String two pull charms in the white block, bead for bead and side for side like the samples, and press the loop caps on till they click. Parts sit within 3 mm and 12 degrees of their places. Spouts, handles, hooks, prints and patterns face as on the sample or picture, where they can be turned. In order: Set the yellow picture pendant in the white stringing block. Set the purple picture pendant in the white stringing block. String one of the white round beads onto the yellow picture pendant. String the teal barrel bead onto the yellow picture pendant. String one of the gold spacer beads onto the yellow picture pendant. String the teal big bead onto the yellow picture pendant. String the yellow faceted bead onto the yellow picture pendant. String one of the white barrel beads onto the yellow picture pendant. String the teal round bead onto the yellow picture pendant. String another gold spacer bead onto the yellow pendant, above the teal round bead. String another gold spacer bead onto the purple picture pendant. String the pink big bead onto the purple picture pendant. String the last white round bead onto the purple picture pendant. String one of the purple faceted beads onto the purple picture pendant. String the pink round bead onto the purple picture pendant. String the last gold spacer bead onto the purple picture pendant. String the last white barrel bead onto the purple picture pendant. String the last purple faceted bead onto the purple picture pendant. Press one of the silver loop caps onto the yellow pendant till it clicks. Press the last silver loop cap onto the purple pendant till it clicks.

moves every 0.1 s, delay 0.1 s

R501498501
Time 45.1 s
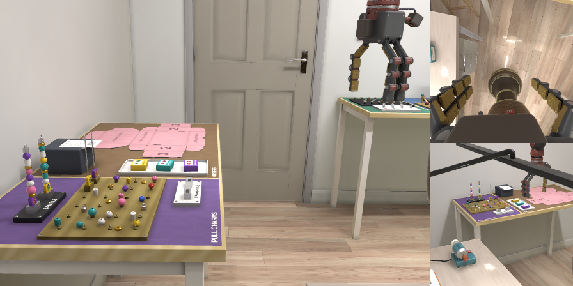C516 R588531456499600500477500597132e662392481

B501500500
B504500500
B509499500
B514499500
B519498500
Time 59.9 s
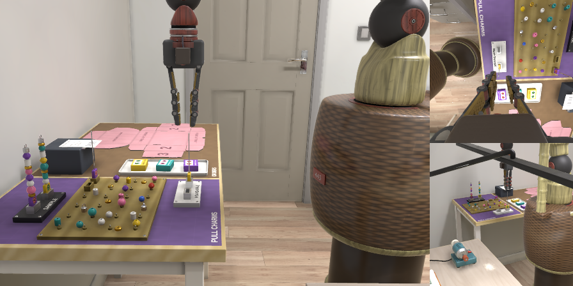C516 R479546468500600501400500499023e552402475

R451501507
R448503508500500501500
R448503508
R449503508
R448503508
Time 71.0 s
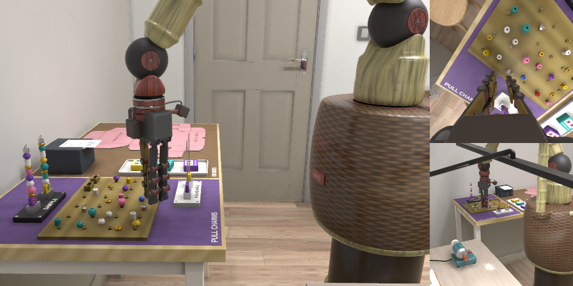C516 R466580433500600501438499578023e529429453

R485499496499519501500
R484499496500518501500
R485499496500518500500
R484499496500519501500
R485499496500519501500
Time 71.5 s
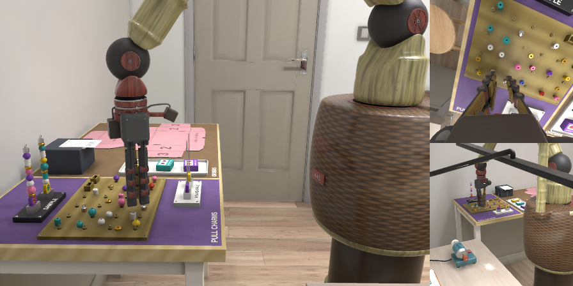C516 R457581430500600501469499595021e525433452

R484498496500518501500
R484498495499518501500
R485499496499519501500
R485499496500518500500
R485498496500517500500
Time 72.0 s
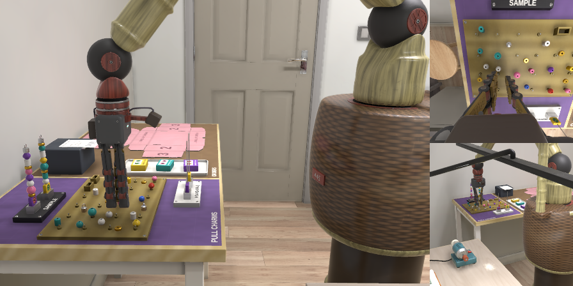C516 R449581427500600501502499600018e521438451

R489498497500514501500
R494499499499509501500
R497498500499504501500
hold
R501498501500500500500
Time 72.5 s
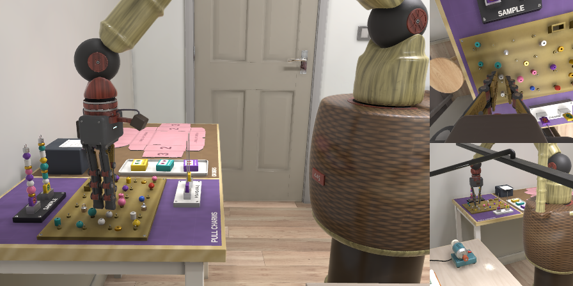C516 R445581426499600500517500599018e520440451

hold
hold
R501503501
R502508501
R502512501
R501511501499500500491
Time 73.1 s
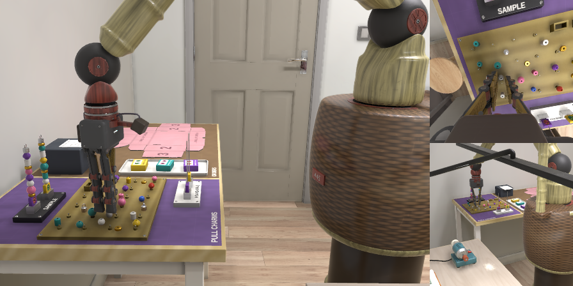C516 R445585426500600500517500599018e519442450

R501508501
R501504501
R501500501500500500500
hold
hold
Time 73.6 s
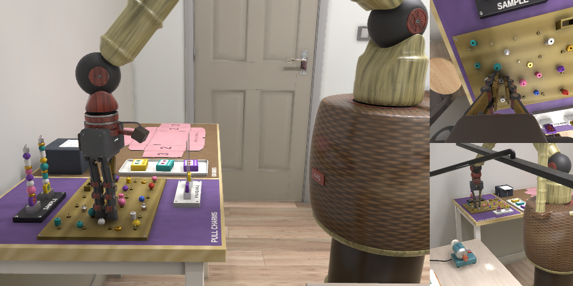C516 R446588426500600500517500599012e518444450

R500498501
R500498501500500500497
R501498501500500500497
R501498501
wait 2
R501492501
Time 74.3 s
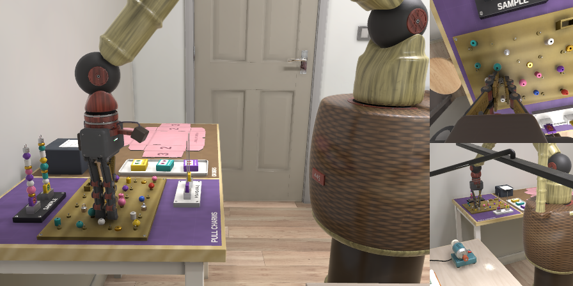C516 R445587426500600500517500599011e518444450

R502485502
R506474507500499500500
R513467514500497500500
R521464523500496500500
R529466531500496500500
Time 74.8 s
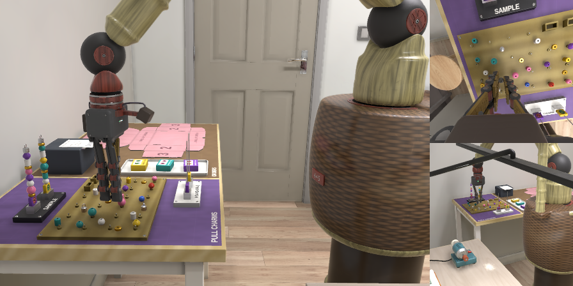C516 R450575431500600500513500599011e524432454

R532469536500497500500
R533470537500496499500
R533471537500496499500
R533470536500496499500
R534471536501496499500
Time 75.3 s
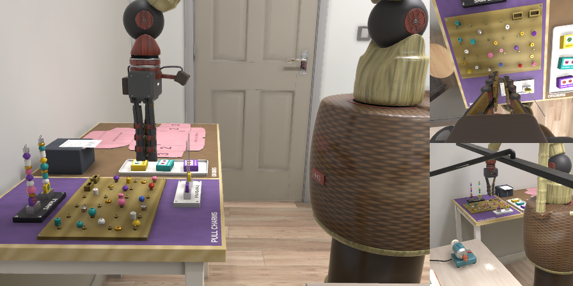C516 R465561448499600499507501600011e536417463

R533472536501496499500
R531477534500496499500
R527484530500497499500
R521491524501498499500
R515496517
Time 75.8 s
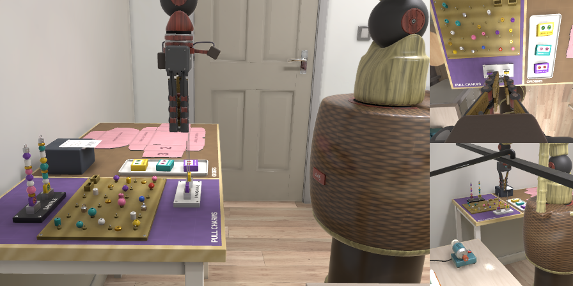C516 R481549466499600499500501600011e553403474

R510499510501499499500
R506499505
Re492499501
hold
R501499501
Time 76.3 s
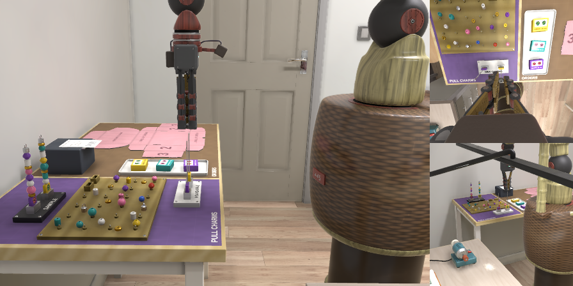C516 R484549469500600500499500600011e554402475

hold
R501499501
R502501501
R503503501
R503505501
R501507501
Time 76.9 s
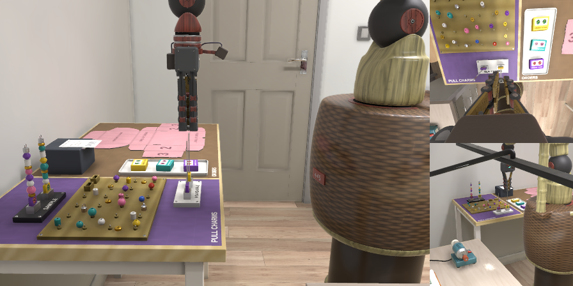C516 R484551469500600500499500600011e553402475

R501512500
R501519500
R502528501
R501534501
R501536501
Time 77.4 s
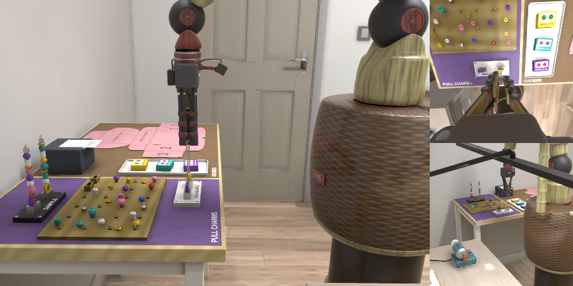C516 R484564469500600500499500600011e545409474

R501534500
R501526500
R502519500500500500512
R501510501
R501504501
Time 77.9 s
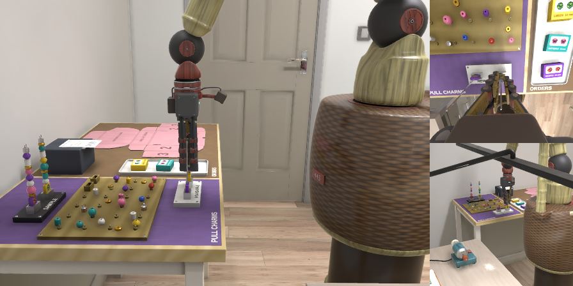C516 R484577469501600500499500600011e537417474

hold
hold
R501499500
hold
hold
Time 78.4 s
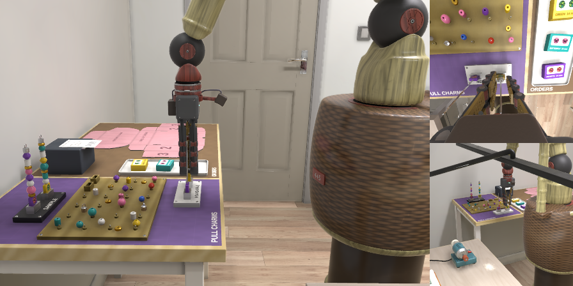C516 R484578469500600500499500600023e537418474

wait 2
R495497501
R487496500499499501500
R474496497499497500500
R465496493500495500500
R459497482500492500500
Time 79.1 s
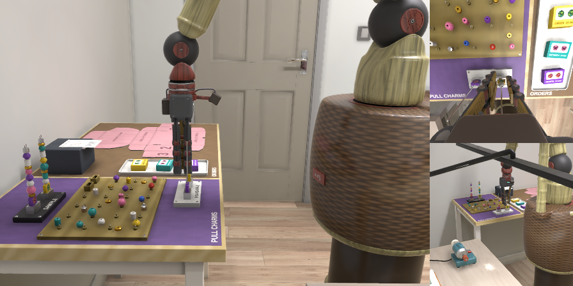C516 R476577468500600500497500600023e533420473

R459499470500490500500
R461500463500490501500
R462500461500490501500
R463500461500489501500
R462501461500489501500
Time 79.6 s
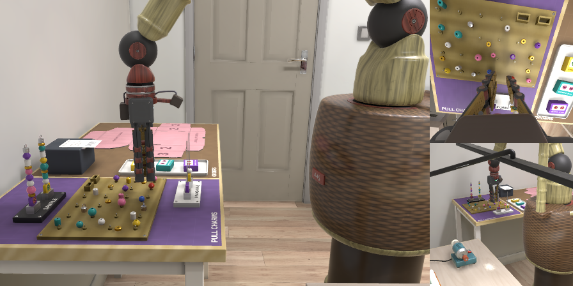C516 R455577450501600500479500598023e523431463

R461501462499489501500
R461501463499490501500
R462501462499490501500
R463501463499490501500
R467501467499491501500
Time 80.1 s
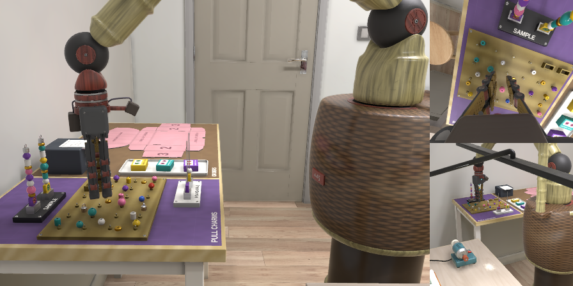C516 R435579429501600501461500592023e514446452

R472500472499492501500
R479499479499494501500
R485498486499496501500
R492498493500497501500
R497499497
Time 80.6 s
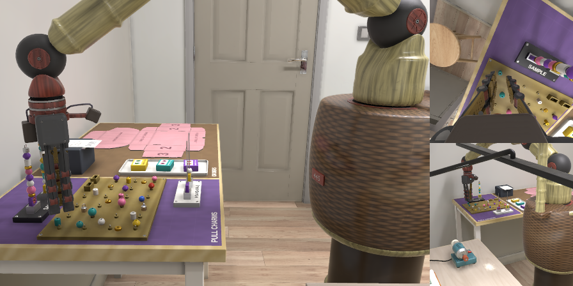C516 R423579417500600500450500587023e510458447

R500499499
hold
hold
hold
R501503502499500500500
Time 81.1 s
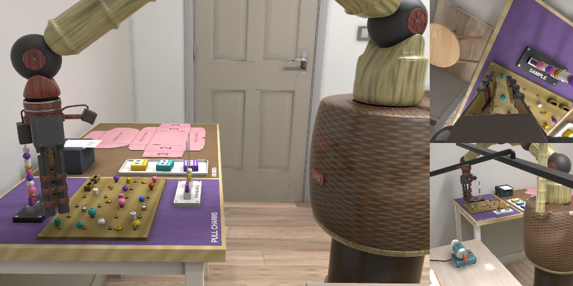C516 R422580416500600500449500586023e510458446

R501508502
R501511502
R501510502499500501484
R502507502
R502503501
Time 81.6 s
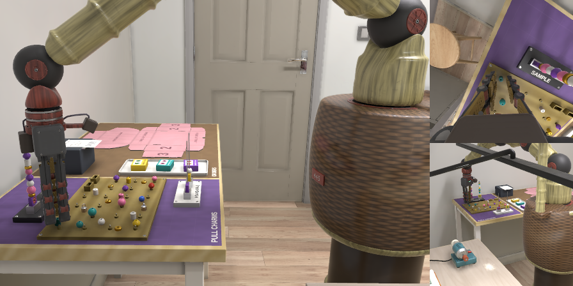C516 R422585416500600499449501586023e509461447

R501500501
hold
hold
R501498501
hold
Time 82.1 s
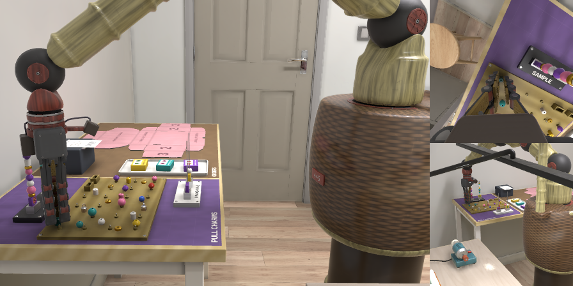C516 R422586416499600499449500586010e509461447

hold
R501492501
R502485502
R507475506500502500500
R514470511500505500500
